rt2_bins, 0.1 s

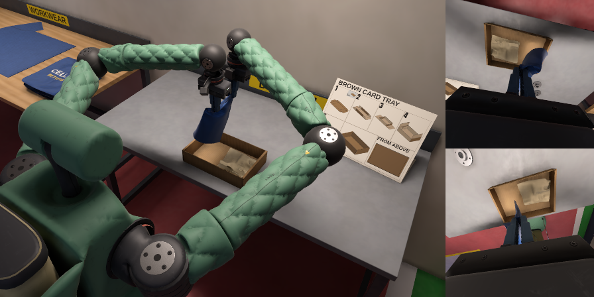R 798 27 309, -11 3 -99, -2 -100 -2, 7. L 684 26 309, 10 1 -99, 2 100 1, 5. Base. Camera -215 -585 1054, 64 41 -65, 55 -83 2

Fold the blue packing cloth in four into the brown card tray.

0 128 128 128 128 128 128 241 128 128 128 128 128 128 239 128 128 128
